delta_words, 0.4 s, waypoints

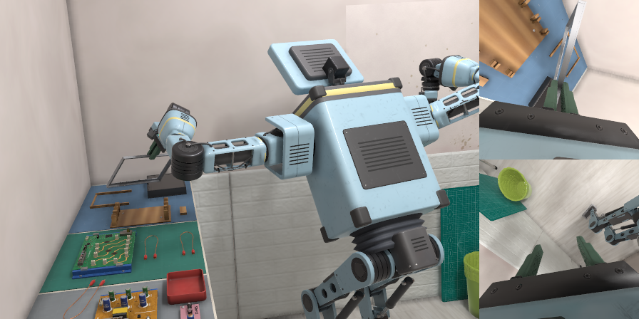R 740 384 2029, 0 100 0, -33 0 -94, 67. L -350 422 1851, -56 74 37, -48 -65 58, 9. Base. Camera 1411, -1 24 97, 100 6 0

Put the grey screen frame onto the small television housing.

R right 0 L right 24 down 30 away 127 tipaway 7 ccw 23 tipleft 15 close 8 B500500500
